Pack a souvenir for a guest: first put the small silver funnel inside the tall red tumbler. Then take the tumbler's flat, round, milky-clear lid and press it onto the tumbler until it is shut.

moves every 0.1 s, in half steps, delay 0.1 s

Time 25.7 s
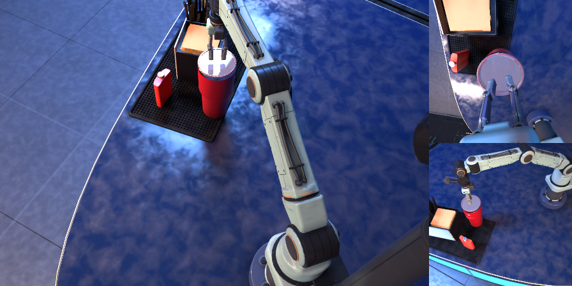C558 R512677430500600500600500504045e533631366

R515426457500500500540
R518428443500500500540
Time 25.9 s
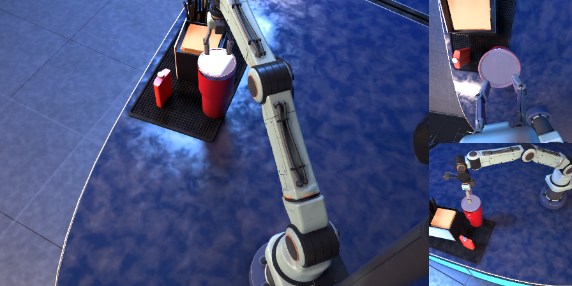C558 R513672428500600500600500504050e534626362

R519440441500500500534
R518454448
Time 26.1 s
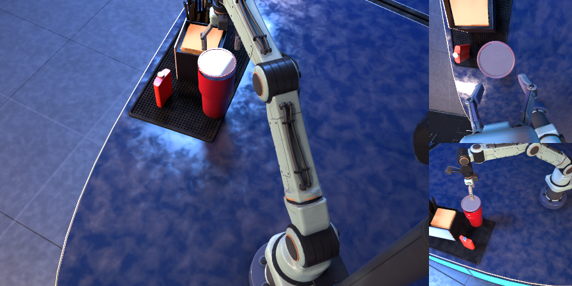C558 R514665422500600500600500504084e536619357

R511474466
hold
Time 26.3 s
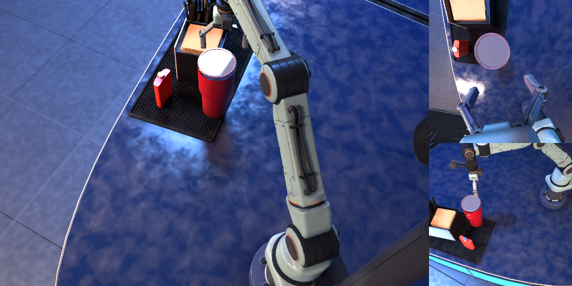C558 R516662418500600500600500504090e538615353

hold
R500500500
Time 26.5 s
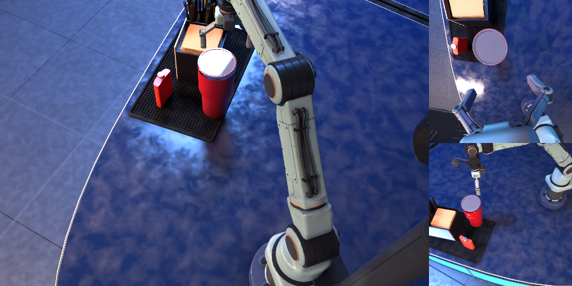C558 R516661417500600500600500504092e538615353

hold
hold
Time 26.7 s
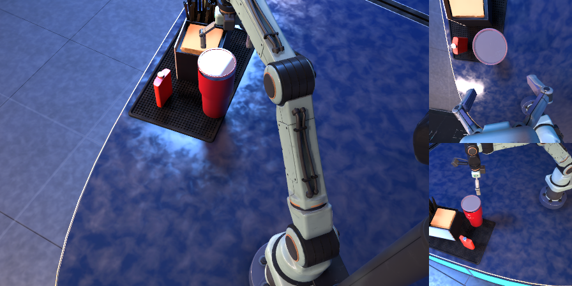C558 R516661417500600500600500504092e538615353

hold
hold
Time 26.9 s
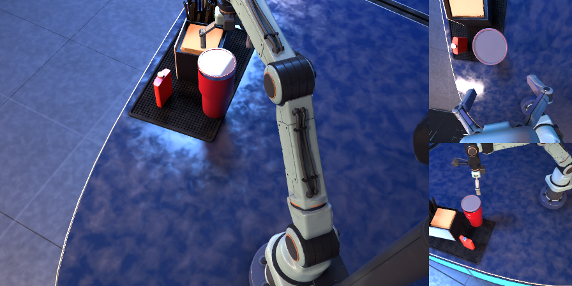C558 R516661417500600500600500504092e538615353

hold
hold
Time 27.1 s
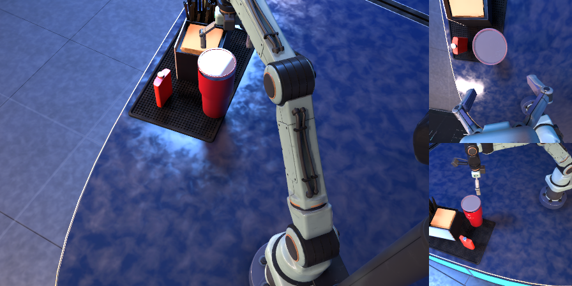C558 R516661417500600500600500504092e538615353

hold
hold
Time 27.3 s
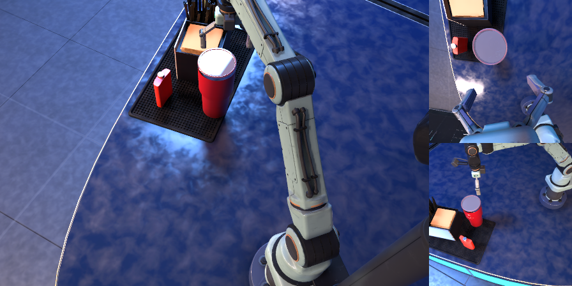C558 R516661417500600500600500504092e538615353

done
